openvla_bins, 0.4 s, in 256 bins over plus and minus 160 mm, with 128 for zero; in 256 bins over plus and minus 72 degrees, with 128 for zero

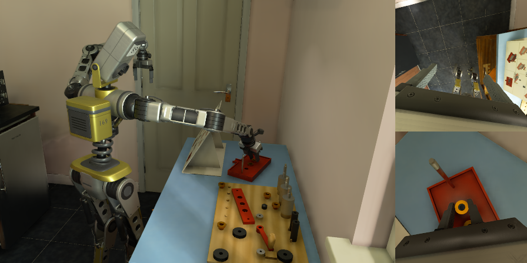R 300 141 1709, 33 69 65, 72 26 -64, 30. L -325 -311 1941, -3 94 35, 85 21 -49, 110. Base. Camera 1626, 3 -94 -35

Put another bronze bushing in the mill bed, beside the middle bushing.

127 135 130 127 128 128 46 128 128 128 128 128 128 255 128 128 128
